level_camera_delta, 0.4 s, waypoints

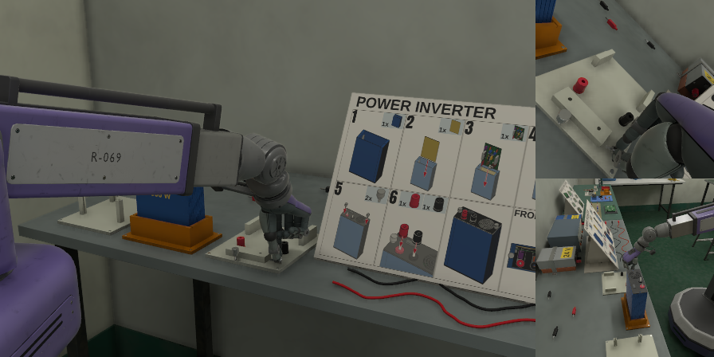R 6 515 1214, -2 100 -3, 38 4 93, 0, tips 15 42 121, 17 56 121, 7 34 76, -8 30 71, -18 31 63. Base. Camera 535, -1 29 96, 100 2 0

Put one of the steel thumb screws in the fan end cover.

R500505498499513500501t500500500i500500500m500501506r500501503l501501505
